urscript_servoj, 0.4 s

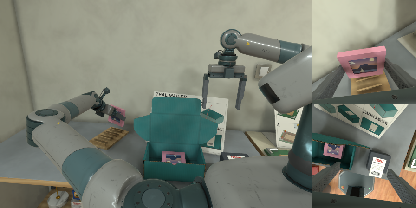R joints 122 22 -89 90 -60 102 -105, 555 -68 308, 0 0 -100, -7 -100 0, 128. L joints 98 49 -102 63 116 -35 -33, 899 410 128, 72 -35 -60, -53 -84 -14, 106. Torso joints 552. Base. Camera -173 260 561, 94 -8 -32, -7 -100 3
servoj([2.1230, 0.3810, -1.5546, 1.5662, -1.0531, 1.7839, -1.8268]) # right
rq_move(0) # right
servoj([1.7069, 0.8584, -1.7840, 1.0947, 2.0218, -0.6171, -0.5834]) # left
rq_move(43) # left
set_torso([0.552])
set_base([0.000, 0.000, 0.0000])

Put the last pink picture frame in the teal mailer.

servoj([2.1265, 0.3787, -1.5530, 1.5585, -1.0508, 1.7890, -1.8304]) # right
servoj([2.0048, 1.0006, -1.9529, 1.5058, 1.7428, -0.7095, -0.5561]) # left
rq_move(74) # left
set_torso([0.548])
set_base([0.000, 0.000, -0.0001])
